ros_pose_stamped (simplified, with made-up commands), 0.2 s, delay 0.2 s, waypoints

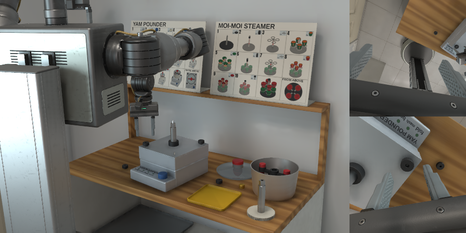R 471 -48 183, 0 0 -100, -47 88 0, 50. L 559 298 590, 0 0 -100, 0 -100 0, 110. Camera -965 -808 703, 88 39 -27, 39 -92 -3
right_pose: {position: {x: 0.4711, y: -0.0479, z: 0.1830}, orientation: {x: 0.240, y: -0.971, z: 0.001, w: 0.000}}
right_gripper: {position: 0.0497}
left_pose: {position: {x: 0.5592, y: 0.2979, z: 0.5896}, orientation: {x: 1.000, y: 0.000, z: 0.000, w: 0.000}}
left_gripper: {position: 0.1100}

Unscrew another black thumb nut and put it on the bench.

right_pose: {position: {x: 0.4695, y: -0.0494, z: 0.1525}, orientation: {x: 0.249, y: -0.969, z: 0.002, w: 0.000}}
left_pose: {position: {x: 0.5592, y: 0.2970, z: 0.5897}, orientation: {x: 1.000, y: 0.007, z: 0.000, w: 0.000}}
